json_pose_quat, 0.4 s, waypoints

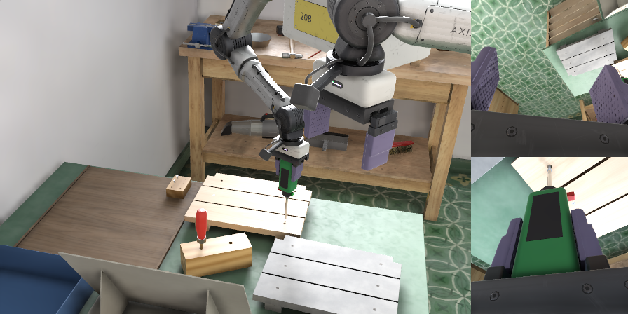R -6 -186 224, 0 0 -100, 26 -97 0, 42. L 461 410 732, 0 0 -100, 0 -100 0, 94. Base. Camera 979 856 1088, -53 -69 -50, -80 60 2
{"right": {"position": [-0.006, -0.186, 0.224], "rotation": [0.001, -0.992, -0.129, -0.001], "gripper": 0.042}, "left": {"position": [0.461, 0.410, 0.732], "rotation": [0.000, 1.000, 0.000, 0.000], "gripper": 0.094}, "base": [0.000, 0.000, 0.000]}

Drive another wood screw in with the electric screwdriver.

{"right": {"position": [-0.006, -0.184, 0.224], "rotation": [0.001, -0.992, -0.128, 0.001], "gripper": 0.032}, "left": {"position": [0.461, 0.410, 0.733]}}
